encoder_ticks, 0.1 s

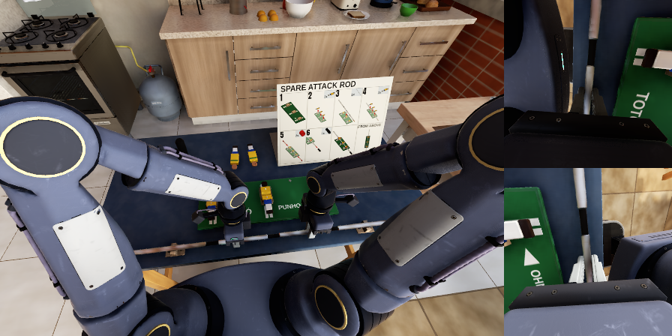R joints -13 14 -14 138 -24 43 -68, 243 -218 15, -21 0 -98, -98 1 21, 14. L joints -31 36 12 125 -20 45 -30, 245 12 15, -20 1 -98, 98 -2 -21, 14. Torso joints 464. Base. Camera 45 -10 637, 59 -8 -80, -13 -99 0
1901,2210,1893,3618,1774,2540,1275,14,1700,2458,2182,3466,1820,2555,1705,14,464,0,0,2048

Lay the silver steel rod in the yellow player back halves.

1894,2184,1901,3603,1785,2581,1269,0,1705,2437,2192,3454,1831,2588,1693,0,464,0,0,2048
